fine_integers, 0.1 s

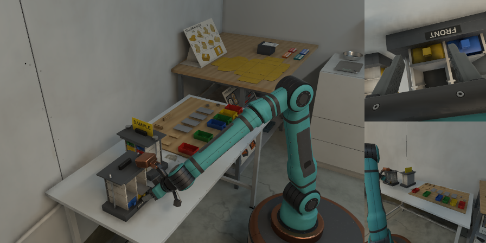R 730 305 66, 68 -27 -68, 36 93 0, 66. Base. Camera 349 1400 1045, 18 -86 -48, -98 -20 -2
72989,30549,6574,4272,22910,-1899,6565,0,0,0

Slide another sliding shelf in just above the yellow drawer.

72942,30566,6612,4305,22896,-1816,2955,-6,3,1
